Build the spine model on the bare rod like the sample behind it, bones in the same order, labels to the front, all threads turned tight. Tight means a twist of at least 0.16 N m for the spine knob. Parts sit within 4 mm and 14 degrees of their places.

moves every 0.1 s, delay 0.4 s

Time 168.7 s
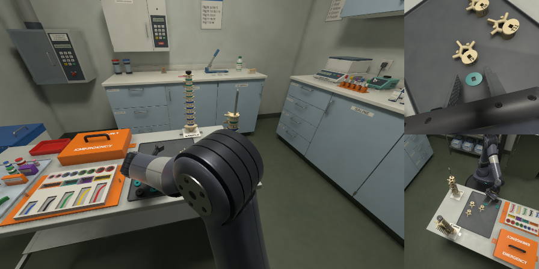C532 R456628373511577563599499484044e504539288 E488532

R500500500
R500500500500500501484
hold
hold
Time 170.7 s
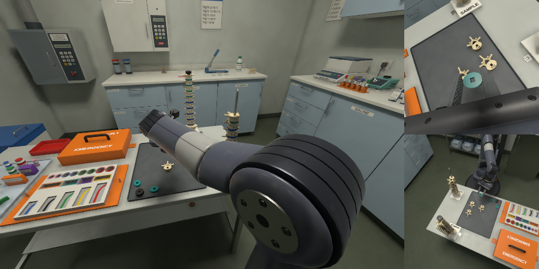C532 R473591378501577564600500499034e524533274 E488532

R532457507500495500500
R531457507500495499500
R531457507500495499500
R532457507501495500500
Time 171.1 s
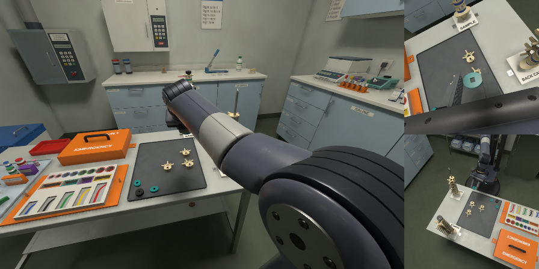C532 R485575381496577564600501505034e527533270 E488532

R531458507501495500500
R531458507500495500500
R535463508500495500500
R540469509500496500500
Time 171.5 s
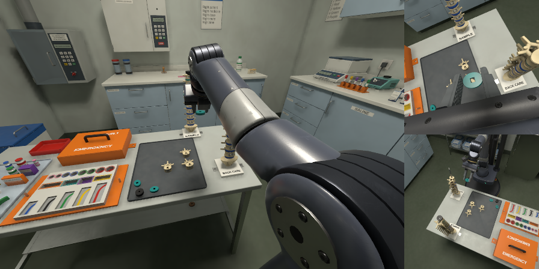C532 R498556384492577563599500513034e529533269 E488532

R544480510500498500500
R543491510
R534498508
R522502505
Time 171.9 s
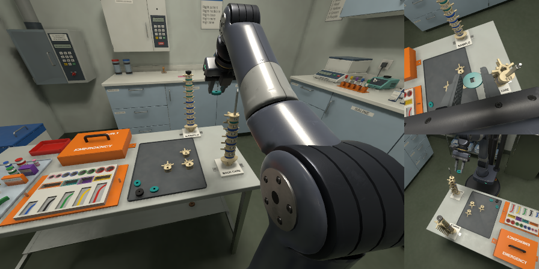C532 R513539388487577563598500520034e529533275 E488532

R510502502
hold
R500499500
hold
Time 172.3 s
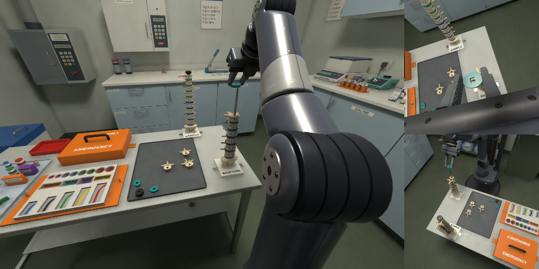C532 R529536392486577563598500521034e531534282 E488532

hold
hold
hold
R500500499
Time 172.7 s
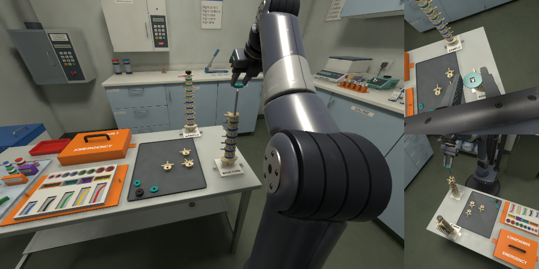C532 R531536392487577563598500521034e532534283 E488532

R499500499
hold
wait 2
R501501500
R501503500
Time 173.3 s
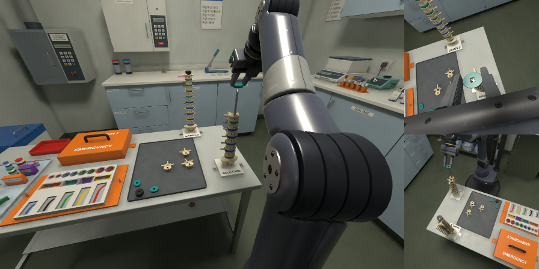C532 R530536392487577563598500521034e532534283 E488532

R500505500
R500506499
R500506499
R501505500
R501504500
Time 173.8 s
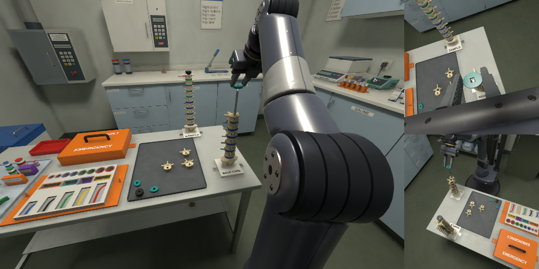C532 R531537392486577563598500521034e532534282 E488532

hold
hold
hold
R500505499
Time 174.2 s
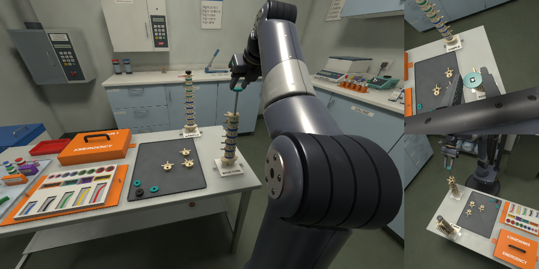C532 R531540392487577563598500521034e532534281 E488532

R500513500
R500526500
R500537500
R500541499
R500539499
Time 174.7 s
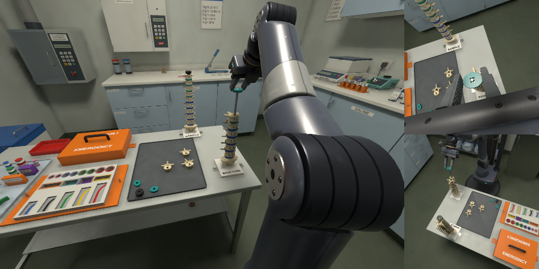C532 R531542392487577563598500521034e531534279 E488532

R501527500
R501516500500499500510
R501506499500499500509
R500501499500500500500
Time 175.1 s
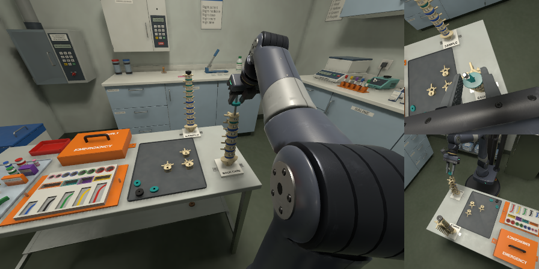C532 R530555392487577563598500521034e531533274 E488532

R500499500
hold
hold
hold
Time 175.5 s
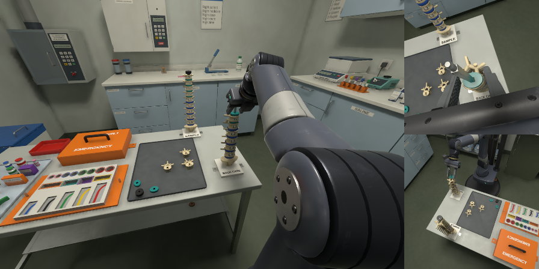C532 R531563392486577563598500522043e531533272 E488532

R501499493
R503499485500500500507
R503499476
R499503471
R487512476500498500500
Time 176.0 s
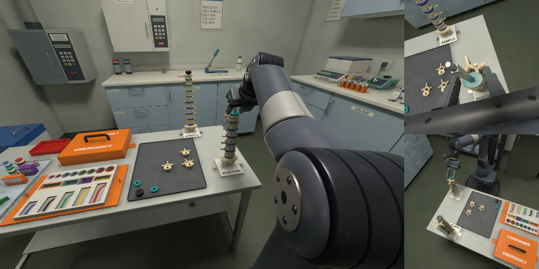C532 R531563392486577563598500521043e531533272 E488532

R474521484500496500500
R466529490499495500500
R462532493499495500500
R462535496500495500500
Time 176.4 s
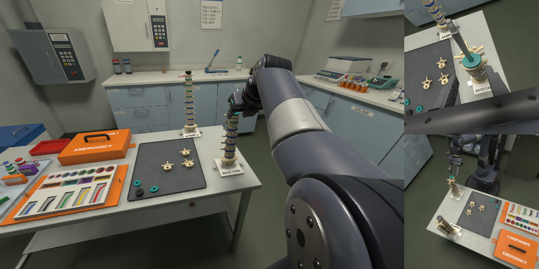C532 R530564382486576563598500522050e530533263 E488532

R463537498500495501500
R466538502500495501500
R468540505500495500500
R471541509500495500500
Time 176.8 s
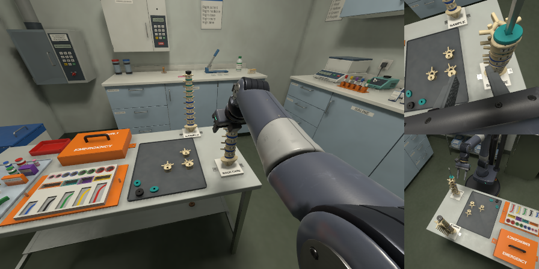C532 R515577378482577562596500529050e530533257 E488532

R473543511500495500500
R475543513500494500500
R476542514500494501500
R477541514500495501500
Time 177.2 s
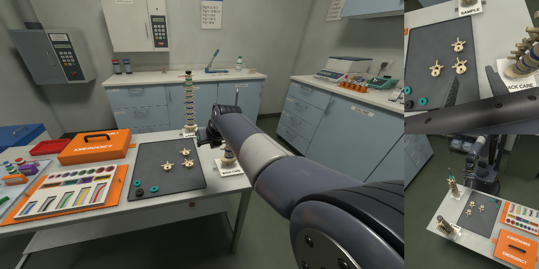C532 R501594379477577560593500536050e531533261 E488532

R479537513500496500500
R484528509500497500500
R491517506500498501500
R496507502
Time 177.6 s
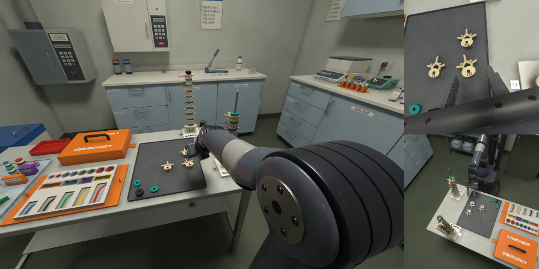C532 R488615385472577558590500544050e526534278 E488532

hold
hold
hold
R500504502500498500500
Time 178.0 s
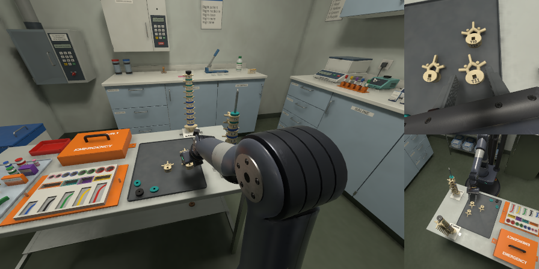C532 R484624388470577557589500546050e524535285 E488532

R499509504500496500500
R499516504
R499520503500499500500
R500517502
R500510501
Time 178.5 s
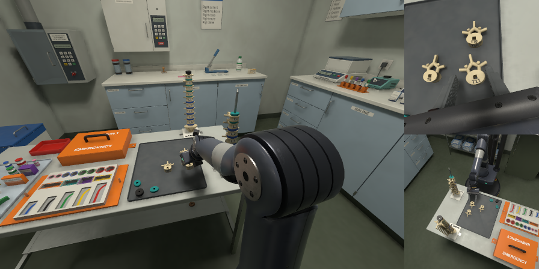C532 R483625389469577556588500548050e523536287 E488532

R501504500
hold
hold
R500499499500500500481
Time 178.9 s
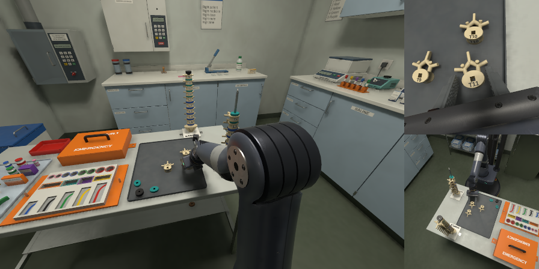C532 R483632390468577555587500550050e522537292 E488532

hold
hold
hold
hold
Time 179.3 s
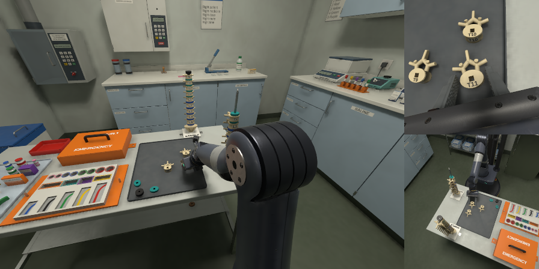C532 R483633390468577556587500550050e522537292 E488532

hold
R501498500
R501493500501500500490
R501485500501501500500
R502471499500502500500
R504459499500504500500
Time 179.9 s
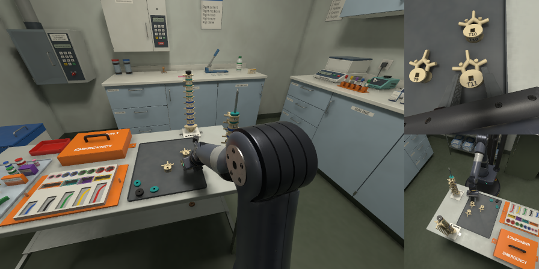C532 R483633390468577555587500550037e522537292 E488532

R508452499500504500500
R511450500500504500500
R514450500500505500500
R517450500500505500500
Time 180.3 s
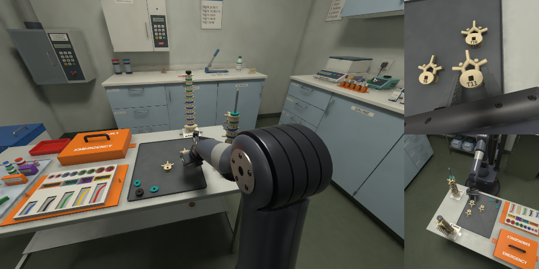C532 R483624390469577557588500548037e523536288 E488532

R519450500500505500500
R519451500500504500500
R519451500500504500500
R519451500500505500500
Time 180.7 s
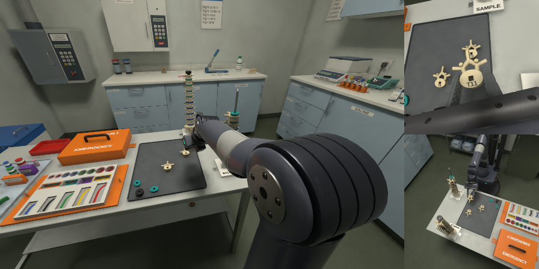C532 R488602390473576559591500542037e526534278 E488532

R519452500500505500500
R519452500500504500500
R520451500500504500500
R519452500500505500500
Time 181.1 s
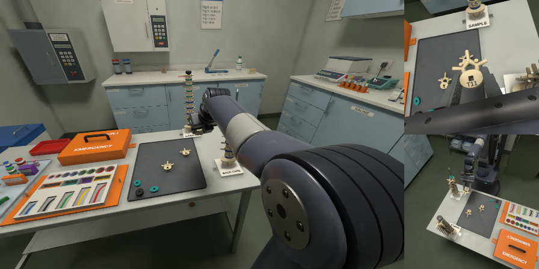C532 R496581390477577560593500536037e528533273 E488532

R519451500500505499500
R520452500500504500500
R525457501500504500500
R532462501501504500500
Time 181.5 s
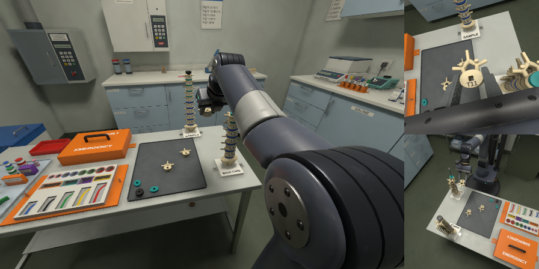C532 R504560390481577561596501530037e529533272 E488532

R538475503501503500500
R541488503
R532498503
R520501502
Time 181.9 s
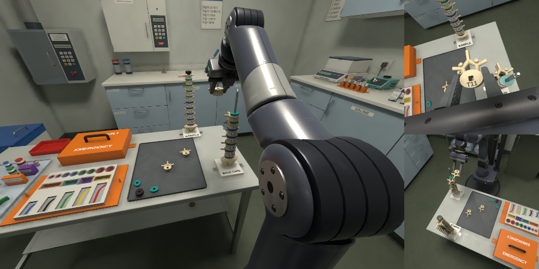C532 R514540390485577562597500523037e529534278 E488532

R509502501
hold
hold
hold
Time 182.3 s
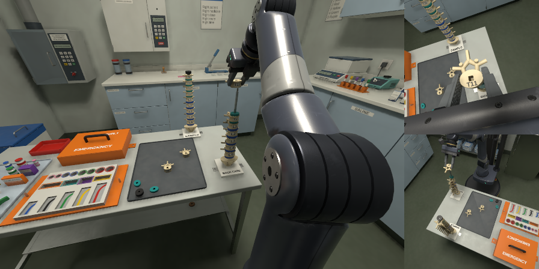C532 R529536392486576563598500521037e531534282 E488532

R500501500
R500503500
R500504500
R500505500
R500505500
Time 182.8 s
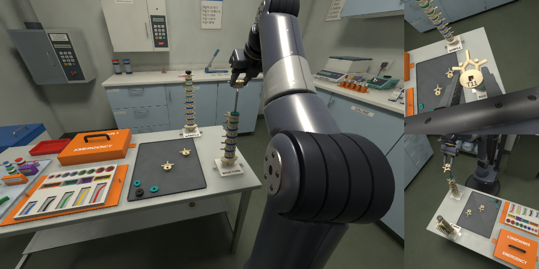C532 R531536392486576563598500521037e532534282 E488532

R501505499
R501504499
hold
hold
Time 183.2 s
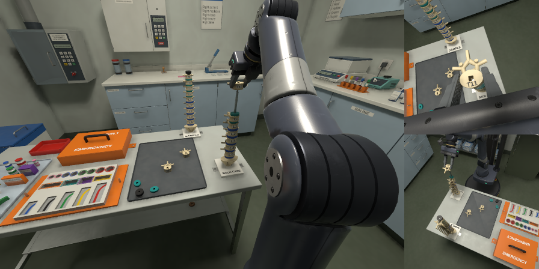C532 R530538392486576563598500521037e532534281 E488532

hold
R500505500
R500512500
R500525500
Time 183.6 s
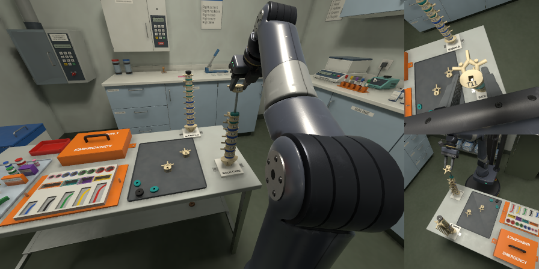C532 R531540392486576563598500521037e532534280 E488532

R500534500
R500537500
R500535501
R500526501
R500514501499500500510
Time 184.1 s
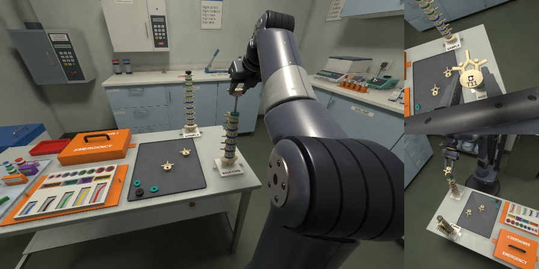C532 R531545392486576563598500521037e531533277 E488532

R500506501499500500509
hold
hold
hold
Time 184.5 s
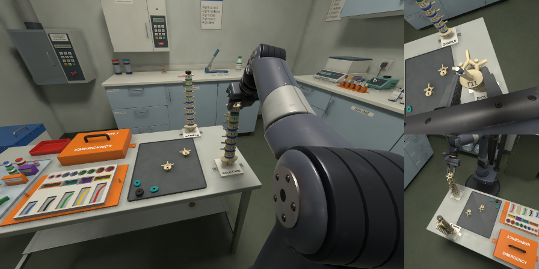C532 R537560395486576563598500521037e537534276 E488532

hold
R502499492
R503499484
R502499475
R498504470500500500497
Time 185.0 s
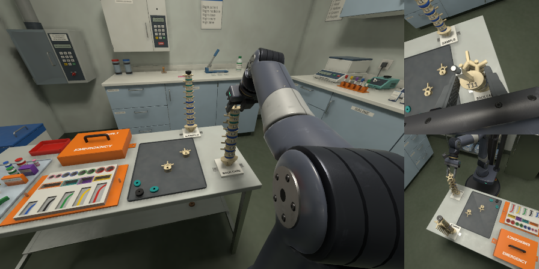C532 R530561392486577563598500521046e531533273 E488532

R486513473
R474523480
R466530484
R462533485
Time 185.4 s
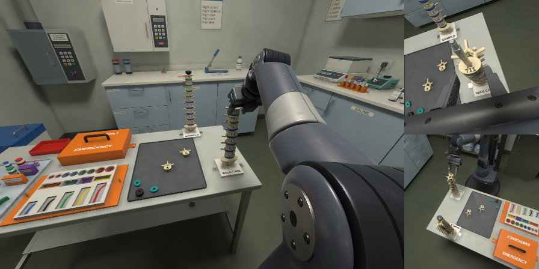C532 R531561384486577563598500521045e530533267 E488532

R460534485
R460533486
R459533487500500500500
R460532488
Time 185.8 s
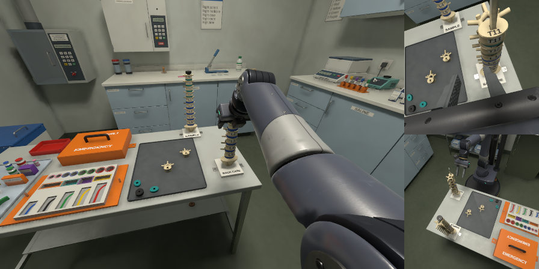C532 R519572376487577563598500521043e530533255 E488532

R458533487
R458532488
R459531489500501501500
R459532489
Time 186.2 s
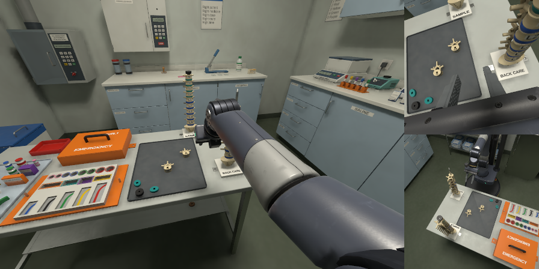C532 R501586370487576563598499521043e534534252 E488532

R458532489
R458531489500500500500
R458531489
R459531489
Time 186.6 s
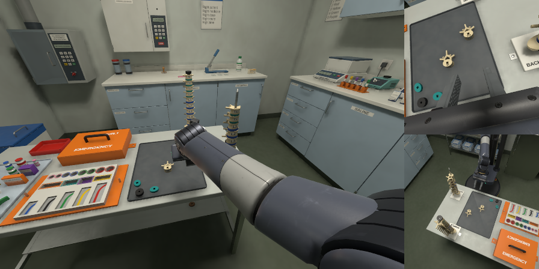C532 R483601364487576563598500521043e535533257 E488532

R460530490
R463527491
R473520493
R484513495
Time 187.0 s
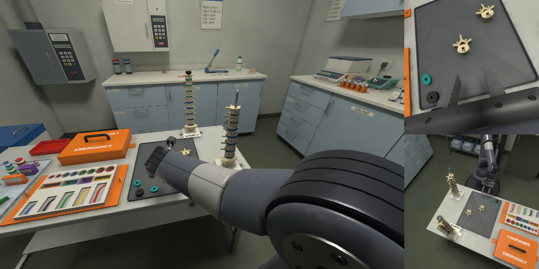C532 R464615359487577563598499521043e528533267 E488532

R493505498
hold
hold
hold
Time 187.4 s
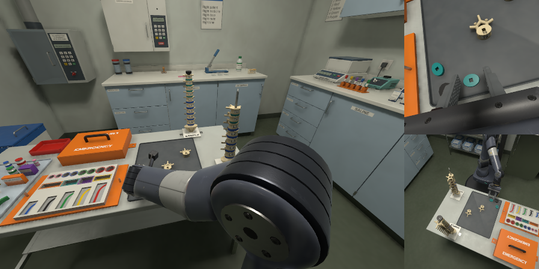C532 R450625355487577563598500521043e517534276 E488532

hold
hold
R502500500
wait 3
R500503501
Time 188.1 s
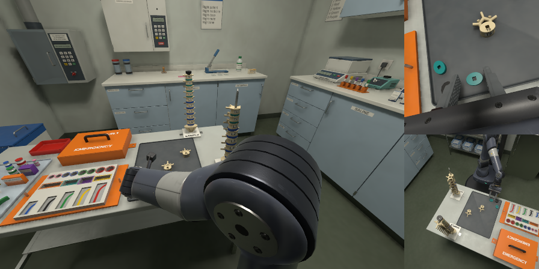C532 R449626355486577563598500521043e515535277 E488532

R500508502
R500513503
R500515503
R500512502
R500507501
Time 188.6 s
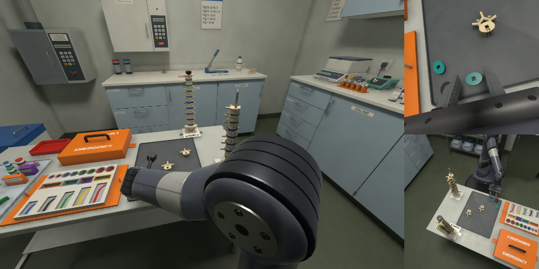C532 R449626355486577563598500521043e514535277 E488532

hold
R501500500
R501500500501500500485
hold
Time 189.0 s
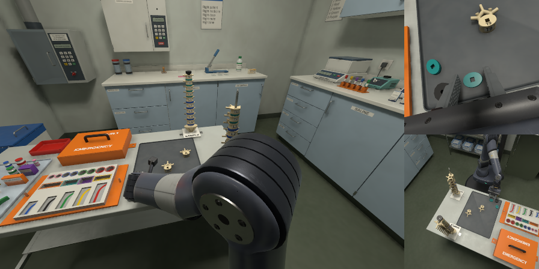C532 R449632356487577562598500521043e511536279 E488532

hold
hold
R501498500
R501492501
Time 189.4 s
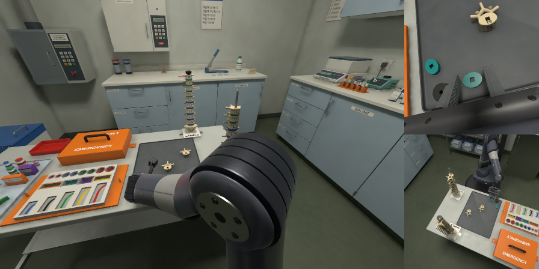C532 R449633356487577563598500521039e511536280 E488532

R501483502499500500490
R503468505
R507456508
R514450510
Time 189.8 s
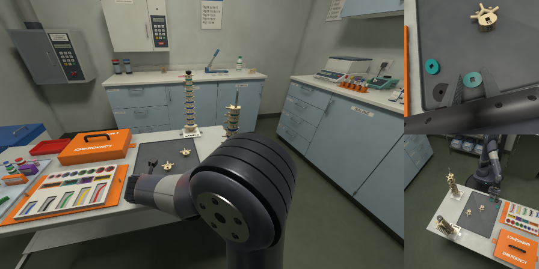C532 R449633356487576563598500521034e511536280 E488532

R521450511
R528453512
R533455514
R535457514500500500500
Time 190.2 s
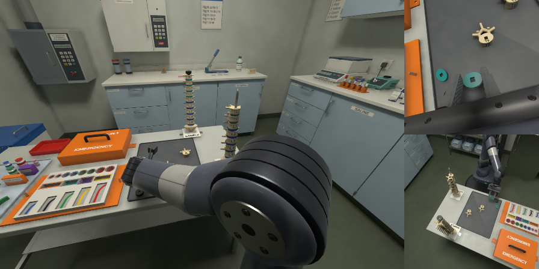C532 R451618359487577563598500521034e516534276 E488532

R536457514
R535458513
R535457514500500500500
R535457514
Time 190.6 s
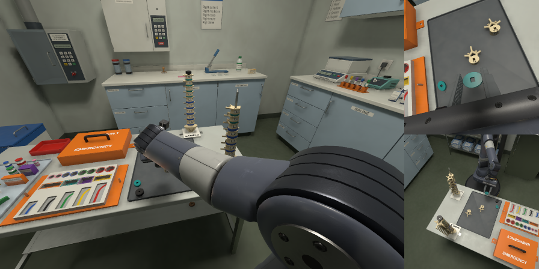C532 R463598365486577563598500521034e526533269 E488532

R535457514
R535458514
R535458514
R535457514500500500500
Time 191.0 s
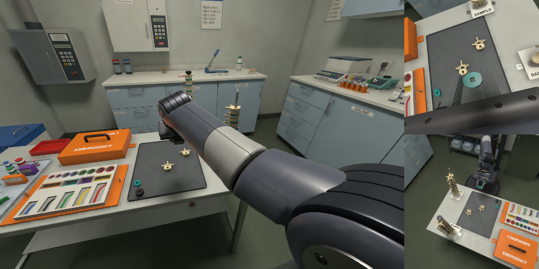C532 R478579371486577563598500521034e531533263 E488532

R535458514
R535458514
R535459514
R538462515
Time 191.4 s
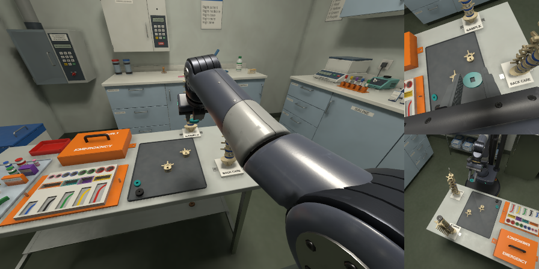C532 R493561377486577563598500521034e531533263 E488532

R542468516
R545480517501499500500
R544492517
R534499513
